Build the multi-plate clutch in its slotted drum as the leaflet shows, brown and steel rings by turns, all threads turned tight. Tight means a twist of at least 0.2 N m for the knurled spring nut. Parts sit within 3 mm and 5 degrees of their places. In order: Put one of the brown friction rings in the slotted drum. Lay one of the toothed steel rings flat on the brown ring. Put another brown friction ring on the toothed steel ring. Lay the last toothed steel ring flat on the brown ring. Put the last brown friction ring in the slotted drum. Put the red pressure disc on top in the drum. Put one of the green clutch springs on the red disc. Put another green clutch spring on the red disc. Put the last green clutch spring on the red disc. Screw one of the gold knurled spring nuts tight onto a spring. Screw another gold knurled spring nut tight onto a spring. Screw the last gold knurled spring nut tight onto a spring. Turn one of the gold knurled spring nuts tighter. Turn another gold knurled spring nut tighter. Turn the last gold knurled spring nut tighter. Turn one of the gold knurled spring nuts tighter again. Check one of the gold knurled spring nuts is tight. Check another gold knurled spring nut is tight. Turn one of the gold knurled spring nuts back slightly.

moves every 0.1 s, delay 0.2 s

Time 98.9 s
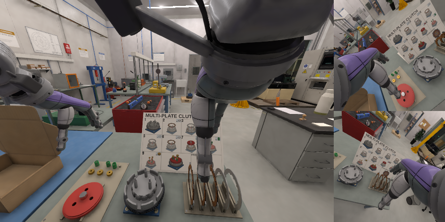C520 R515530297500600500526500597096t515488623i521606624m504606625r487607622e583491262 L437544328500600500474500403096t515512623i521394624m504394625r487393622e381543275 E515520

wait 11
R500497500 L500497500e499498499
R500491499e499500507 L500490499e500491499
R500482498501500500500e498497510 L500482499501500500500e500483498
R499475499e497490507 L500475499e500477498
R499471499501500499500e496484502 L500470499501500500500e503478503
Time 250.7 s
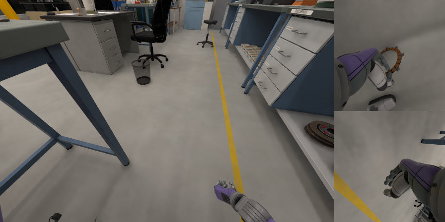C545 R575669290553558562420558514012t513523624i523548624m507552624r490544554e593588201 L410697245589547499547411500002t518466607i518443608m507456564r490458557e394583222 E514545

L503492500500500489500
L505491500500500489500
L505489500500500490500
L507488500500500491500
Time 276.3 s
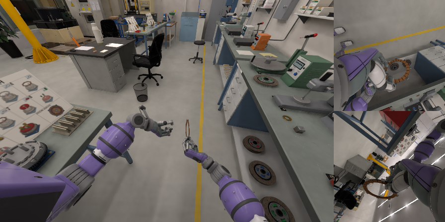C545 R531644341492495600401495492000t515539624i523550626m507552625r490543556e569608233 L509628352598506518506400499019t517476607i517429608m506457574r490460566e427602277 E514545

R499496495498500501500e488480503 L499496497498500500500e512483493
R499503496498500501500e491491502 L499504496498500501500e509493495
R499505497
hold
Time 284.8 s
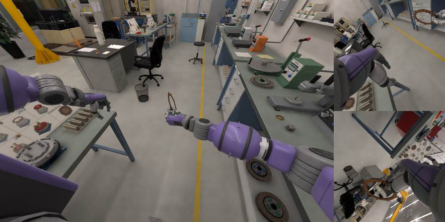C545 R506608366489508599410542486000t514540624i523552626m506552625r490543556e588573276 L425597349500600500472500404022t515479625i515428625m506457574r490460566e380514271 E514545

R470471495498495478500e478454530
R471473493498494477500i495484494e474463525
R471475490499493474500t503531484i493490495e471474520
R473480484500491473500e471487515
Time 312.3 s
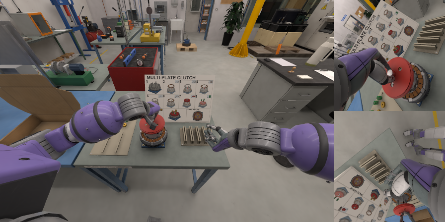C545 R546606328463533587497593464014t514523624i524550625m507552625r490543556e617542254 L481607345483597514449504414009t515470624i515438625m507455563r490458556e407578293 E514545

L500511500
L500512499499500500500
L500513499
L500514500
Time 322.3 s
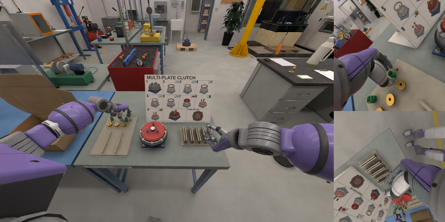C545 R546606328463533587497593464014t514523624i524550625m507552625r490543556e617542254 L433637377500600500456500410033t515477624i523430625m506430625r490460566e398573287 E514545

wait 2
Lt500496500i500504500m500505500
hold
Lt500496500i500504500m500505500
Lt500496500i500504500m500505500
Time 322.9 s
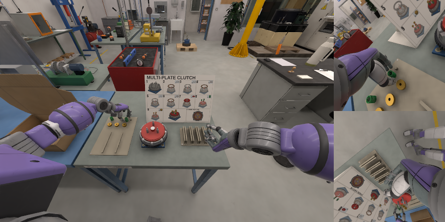C545 R546606328463533587497593464014t514523624i524550625m507552625r490543556e617542254 L433637377500600500456500410028t515475624i523432625m506432625r490460566e398573287 E514545

Li500504500m500505500
Lt500497500i500505500m500505500
Lt500496500i500505500m500505500
Li500505500m500505500
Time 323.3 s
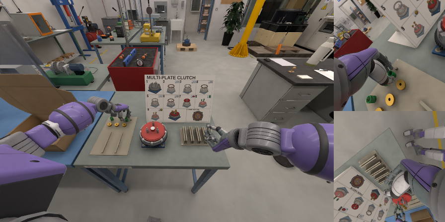C545 R546606328463533587497593464014t514523624i524550625m507552625r490543556e617542254 L433637377500600500456500410018t515471624i523437625m506439625r490460566e398573287 E514545

Lt500501500i500505500m500500499
Lt500496499i500501499m500502499
Lt501491498i499502499m500504498r500500497
hold
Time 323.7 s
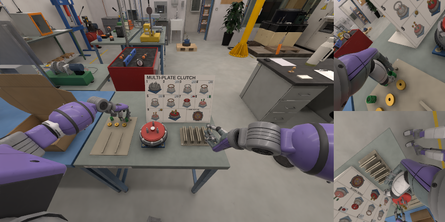C545 R546606328463533587497593464014t514523624i524550625m507552625r490543556e617542254 L433637377500600500456500410015t515471625i524441626m506441625r490460566e398573287 E514545

L500498500t500491498i499504499r500500497
L500495500r500500497
L501488499r500500497
L502480498r500500497
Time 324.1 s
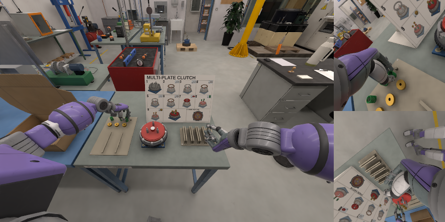C545 R546606328463533587497593464014t514523624i524550625m507552625r490543556e617542254 L433637377500600500456500410013t516469624i523440626m507441625r490460563e398573287 E514545

L507473495
L515469491r500499497
L523466486
L530467481t501491497m499505498r500499498
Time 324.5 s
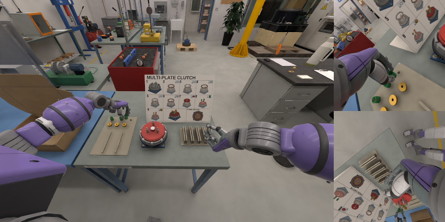C545 R546606328463533587497593464014t514523624i524550625m507552625r490543556e617542254 L435628375500600500456500410013t515469624i523441625m507441625r490460559e395570287 E514545

L534467478t501490497i500505498m499506498r500499499
L536468477t501489497r500499499
L538471476i499505498r500499499e501495505
L540477475r500499499
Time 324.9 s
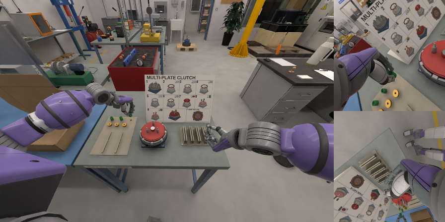C545 R546606328463533587497593464014t514523624i524550625m507552625r490543556e617542254 L448614367499600501456500410012t516468624i524441625m506442625r490458557e392566286 E514545

L541485473
L544492471
L544498471
L546500471
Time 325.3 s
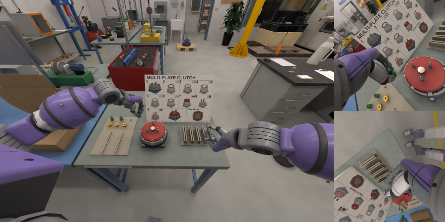C545 R546606328463533587497593464014t514523624i524550625m507552625r490543556e617542254 L464606356500600501456500410012t516468624i524441625m506442626r490457556e394566288 E514545

L542502474
L535503477
L524503484
L514503491
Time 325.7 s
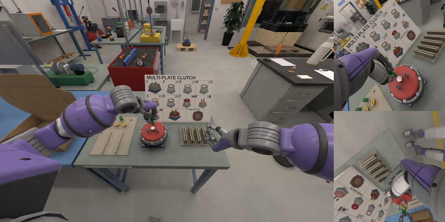C545 R546606328463533587497593464014t514523624i524550625m507552625r490543556e617542254 L482606345500600500456500410012t516468624i524441625m506442626r490457556e403575292 E514545

L507503496t499493498i499503499m500504498
hold
hold
hold
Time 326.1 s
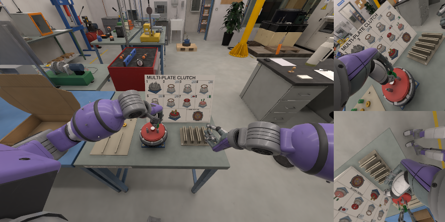C545 R546606328463533587497593464014t514523624i524550625m507552625r490543556e617542254 L487607341500600500456500410013t515468624i523441625m506441626r490457556e408579294 E514545

L500500500
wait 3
L500501500
L500502500
L500505500
L500508500
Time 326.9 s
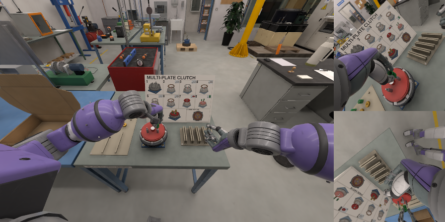C545 R546606328463533587497593464014t514523624i524550625m507552625r490543556e617542254 L487607341500600500456500410013t515469624i523441625m506441625r490457556e408579293 E514545

L500512500
L500514500
L500515500
L500515500
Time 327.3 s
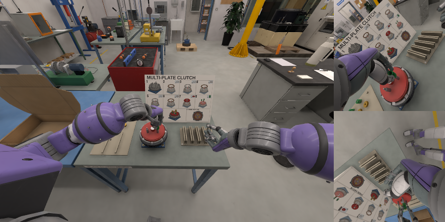C545 R546606328463533587497593464014t514523624i524550625m507552625r490543556e617542254 L487611341500600500456500410013t515469624i523441625m506441625r490457556e408580292 E514545

L500515500
L500512500
L500509500
L500505500
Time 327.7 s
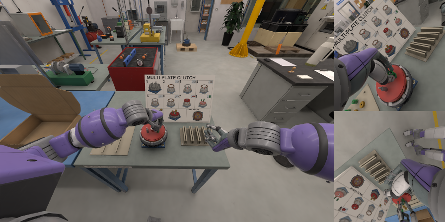C545 R546606328463533587497593464014t514523624i524550625m507552625r490543556e617542254 L487617341500600500456500410013t515469624i523441625m506441625r490457556e408582290 E514545

L500503500500499500500
hold
hold
hold
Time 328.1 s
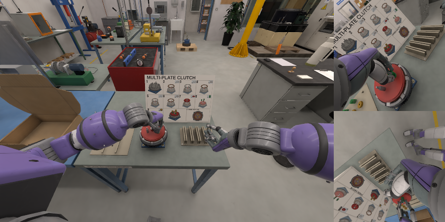C545 R546606328463533587497593464014t514523624i524550625m507552625r490543556e617542254 L488619341500600500456500410013t515469624i523441625m506441625r490457556e408583289 E514545

Lt500496499i500502500m500502499
Lt500501500i500501500m500501500
Li500499500m500499500
Lt500501500i500498500m500498500
Lt500502500i500497500m500497500
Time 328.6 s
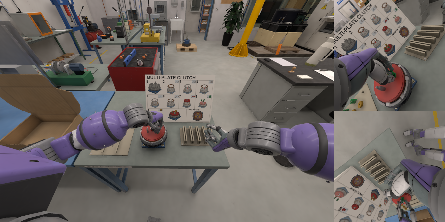C545 R546606328463533587497593464014t514523624i524550625m507552625r490543556e617542254 L488619341500600500456500410014t515470624i523441625m506441626r490457556e408583289 E514545

Lt500503500i500497500m500497500
Lt500508500i500491500m500490500r500501504
Lt500505500r500502506
Lr500503507
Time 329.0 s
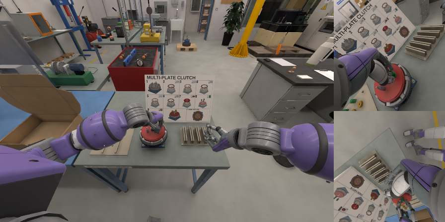C545 R546606328463533587497593464014t514523624i524550625m507552625r490543556e617542254 L488619341500600500457500410021t515473624i523437625m506437626r490457556e408583289 E514545

Lr500501505
Li500499500r500500504
hold
hold
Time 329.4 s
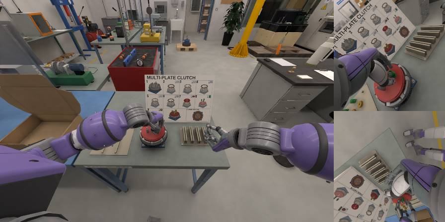C545 R546606328463533587497593464014t514523624i524550625m507552625r490543556e617542254 L487619341500600500457500410033t515477624i524430625m506429626r490460564e408583289 E514545

hold
L500498500
L500495500
L499489501
L497484502500501500500
L491482505
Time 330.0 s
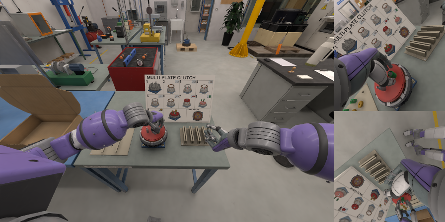C545 R546606328463533587497593464014t514523624i524550625m507552625r490543556e617542254 L488618341500600500456500410033t515477624i524429625m506429626r490459566e408582290 E514545

L482484510500502500500
L471489517500504500500
L462495522500505500500
L455499526500506500500
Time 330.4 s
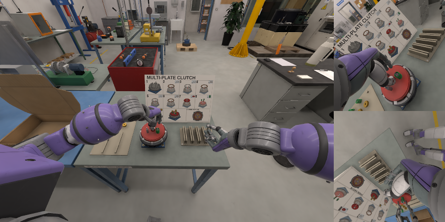C545 R546606328463533587497593464014t514523624i524550625m507552625r490543556e617542254 L484612344500600500455500411033t515477624i524429625m506429626r490459566e405578291 E514545

L453501527500506500500
L451503529500506500500
L453505528500505499500
L454508527500505499500
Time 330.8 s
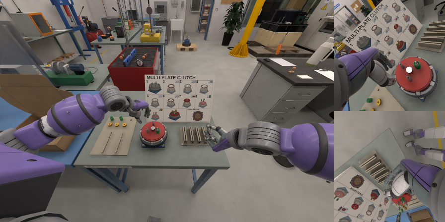C545 R546606328463533587497593464014t514523624i524550625m507552625r490543556e617542254 L467611354499600500448500415033t515477624i524429625m506429626r490459566e395568287 E514545

L453513527500505500500
L455517526500505500500
L455520526500505501500
L458521525501505501500
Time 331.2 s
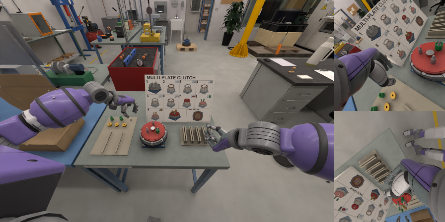C545 R546606328463533587497593464014t514523624i524550625m507552625r490543556e617542254 L447614365500600500442500419033t515477624i524429625m506429626r490459566e390562285 E514545

L460522523501504500500
L469522518500503500500
L478523513500502501500
L488520507
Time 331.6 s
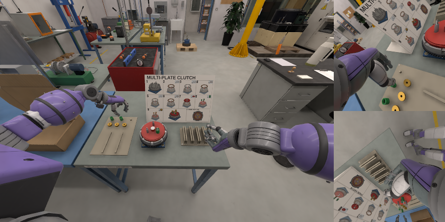C545 R546606328463533587497593464014t514523624i524550625m507552625r490543556e617542254 L430622376501600500436500423033t515477624i524429625m506429626r490459566e393565288 E514545

L494514503
L499508501
L500504500
hold
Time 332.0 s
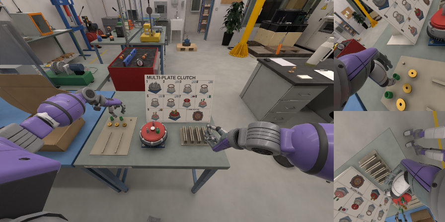C545 R546606328463533587497593464014t514523624i524550625m507552625r490543556e617542254 L423630379500600500435500424033t515477624i524429625m506429626r490459566e398569291 E514545

hold
hold
hold
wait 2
L500502500
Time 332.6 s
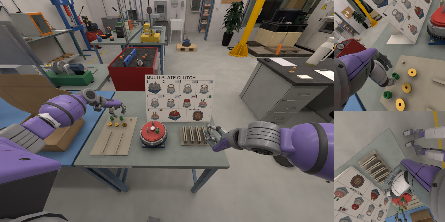C545 R546606328463533587497593464014t514523624i524550625m507552625r490543556e617542254 L423631379500600500435500424033t515477624i524429625m506429626r490459566e398569291 E514545

L500504499
L501507499
L501509499
L501511499
L501511499
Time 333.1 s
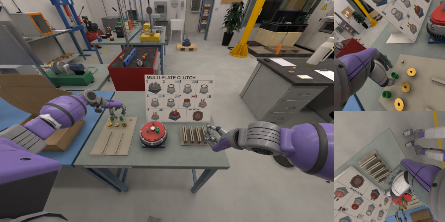C545 R546606328463533587497593464014t514523624i524550625m507552625r490543556e617542254 L424633379500600500435500424033t515477624i524429625m506429626r490459566e399570291 E514545

L500508499
L500505500
L500502500
hold
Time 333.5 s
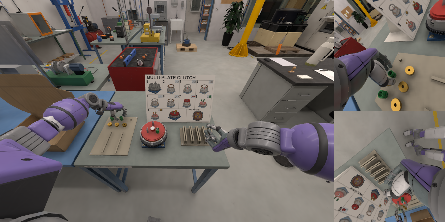C545 R546606328463533587497593464014t514523624i524550625m507552625r490543556e617542254 L424637379500600500435500424033t515477624i524429625m506429626r490459566e400572291 E514545

hold
Lt500495500i500505500m501505500
hold
Lt500495500i500505500m500506500
Lt500496500i500505500m500506500
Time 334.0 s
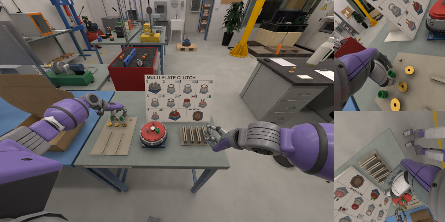C545 R546606328463533587497593464014t514523624i524550625m507552625r490543556e617542254 L424637379500600500435500424031t515476624i524430625m506430626r490459566e400572291 E514545

Lt500496500i500505500m500506500
Lt500496500i500505500m500506500
Lt500496500i500505500m500503500
Lt500501500i500505500m500500499
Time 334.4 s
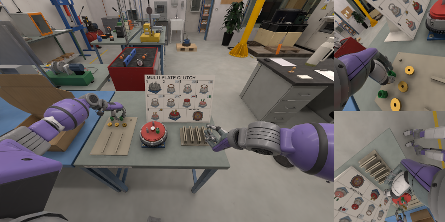C545 R546606328463533587497593464014t514523624i524550625m507552625r490543556e617542254 L424637379500600500435500424018t515470624i524437626m507438626r490459566e400572291 E514545

Lt500498500i500501500m500503499
Lt501493498i499502499m500505498
Lt501489497i499502498m499506498r500500497
hold
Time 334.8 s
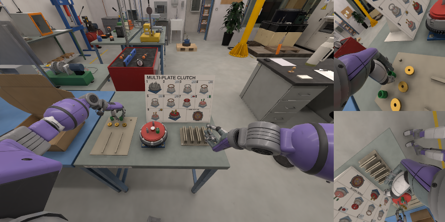C545 R546606328463533587497593464014t514523624i524550625m507552625r490543556e617542254 L424637379500600500435500424016t515471625i524441626m507439626r490459566e400572291 E514545

L500498500i500504499m499506498r500500497
L500495500m500506498r500500497
L501488500e493492499
L502481499r500500497e490488498
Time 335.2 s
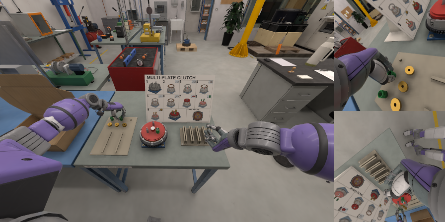C545 R546606328463533587497593464014t514523624i524550625m507552625r490543556e617542254 L424637379500600500435500424013t515468624i524441625m506440626r490459563e400572291 E514545

L507473496
L515468493t500490498r500499497
L523467490
L531466487t500489497i499505498m500507497r500499498
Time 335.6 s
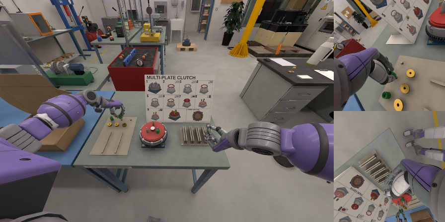C545 R546606328463533587497593464014t514523624i524550625m507552625r490543556e617542254 L425629378500600500435500424013t515469624i524441625m506440626r490459559e396568290 E514545

L536467484t500488496m500508497r500499498
L538468483500501499500
L539471483t501487496r500499499
L542475482
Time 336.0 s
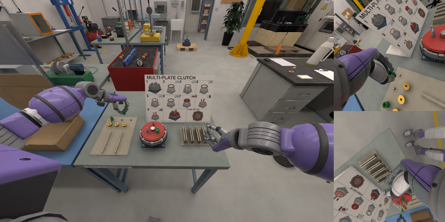C545 R546606328463533587497593464014t514523624i524550625m507552625r490543556e617542254 L437616373499600500435500424013t515469625i524442625m507440626r490458556e392562288 E514545

L543485480
L547491479
L548497479
L549500478
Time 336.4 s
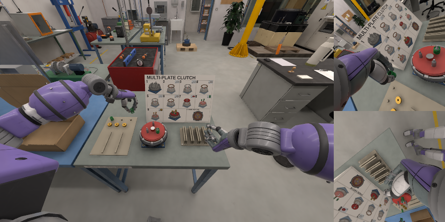C545 R546606328463533587497593464014t514523624i524550625m507552625r490543556e617542254 L454606365500600501435500424013t515468624i524442625m507440626r490457555e392561289 E514545

L544502480
L538503483
L527503489
L515503494
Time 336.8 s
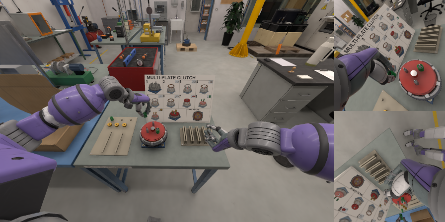C545 R546606328463533587497593464014t514523624i524550625m507552625r490543556e617542254 L473605356500600500434500424013t515468624i524442625m507440626r490457555e398567293 E514545

L506502497
hold
hold
hold
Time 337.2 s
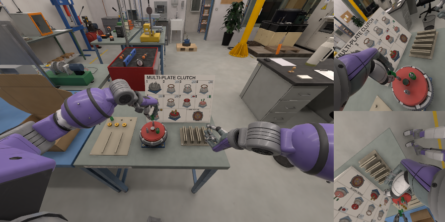C545 R546606328463533587497593464014t514523624i524550625m507552625r490543556e617542254 L481606353500600500434500424013t515468624i524442625m507440626r490457555e402571294 E514545

L500500500
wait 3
L500501500
L500503501
L501506501
L501508501
L501511500
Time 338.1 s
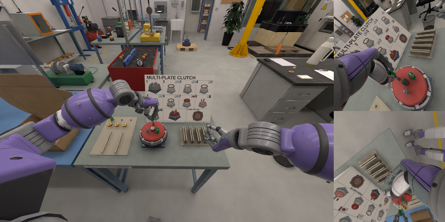C545 R546606328463533587497593464014t514523624i524550625m507552625r490543556e617542254 L481607353500600500434500425013t515468624i524442625m507440626r490457555e402571294 E514545

L500514500
L500516500
L500516500
L500514500
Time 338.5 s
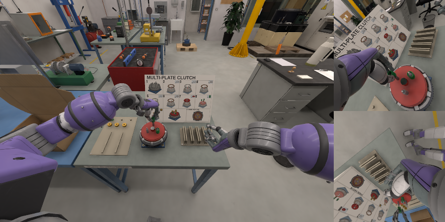C545 R546606328463533587497593464014t514523624i524550625m507552625r490543556e617542254 L481611353500600500434500425013t515468624i524442625m507440626r490457555e403573294 E514545

L500513500
L500509500
L500506500
hold
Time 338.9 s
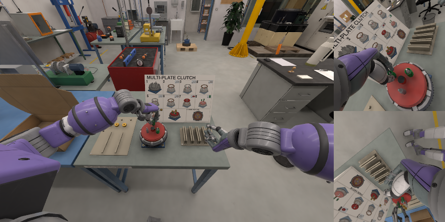C545 R546606328463533587497593464014t514523624i524550625m507552625r490543556e617542254 L481618353500600500434500425013t515468624i524442625m507440626r490457555e403575292 E514545

hold
hold
Lt501494498i499502499m499504498
Lt501500500i500501500m500501500
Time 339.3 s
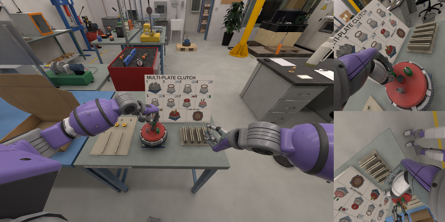C545 R546606328463533587497593464014t514523624i524550625m507552625r490543556e617542254 L481619353500600500434500425013t515469624i524442625m507440626r490457555e403575292 E514545

Lt500501500i500499500m500499500
Lt500501500i500498500m500498500
Lt499501500i500497500m500497500
Lt500502500i500497500m500497500
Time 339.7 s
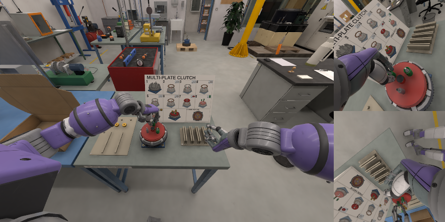C545 R546606328463533587497593464014t514523624i524550625m507552625r490543556e617542254 L481619353500600500434500425016t515471625i524441625m507439626r490457555e403575292 E514545

Lt500508500i500491500m500491499r500502504
Lt500506500i500491500r500501505
Lr500501506
Lr500501506
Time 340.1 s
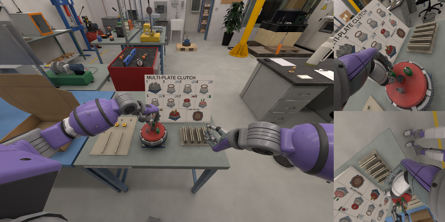C545 R546606328463533587497593464014t514523624i524550625m507552625r490543556e617542254 L481619353500600500434500425027t515475625i524434625m507433626r490458558e403575292 E514545

Lr500501505
hold
hold
Lr500500501
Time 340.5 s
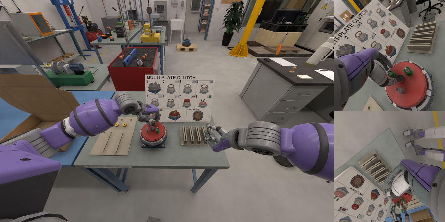C545 R546606328463533587497593464014t514523624i524550625m507552625r490543556e617542254 L481619353500600500434500425033t515477625i524429625m507429625r490459565e403575292 E514545

L500498500
L500495500
L499489500
L497484501500499500500
L489482504500496500500
L479484508500492500500
